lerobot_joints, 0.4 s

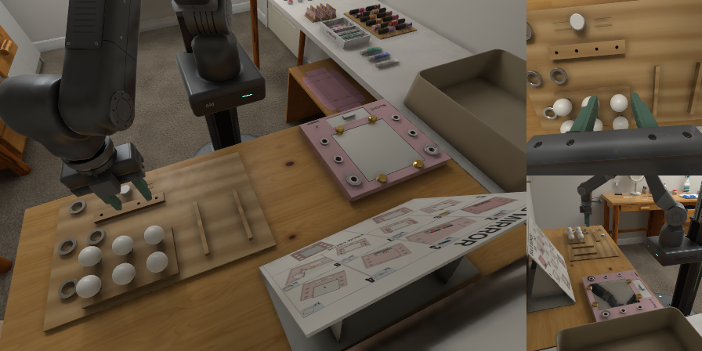R joints 26 46 78 0 56 -26, 522 -299 134, 0 1 -100, 1 100 1, 48. Torso joints 464. Base. Camera 858 -136 553, -56 19 -81, 36 93 -3
{"j1.pos": 26.2, "j2.pos": 45.8, "j3.pos": 77.8, "j4.pos": 0.5, "j5.pos": 56.3, "j6.pos": -25.8, "grip.pos": 43, "t1.pos": 464.0, "forward.pos": 0.0, "left.pos": 0.0, "turn_left.pos": 0.0}

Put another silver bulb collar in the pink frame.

{"j1.pos": 36.2, "j2.pos": 52.4, "j3.pos": 67.2, "j4.pos": 0.0, "j5.pos": 60.2, "j6.pos": -35.0, "grip.pos": 43, "t1.pos": 463.9, "forward.pos": 0.1, "left.pos": -0.2, "turn_left.pos": 0.0}
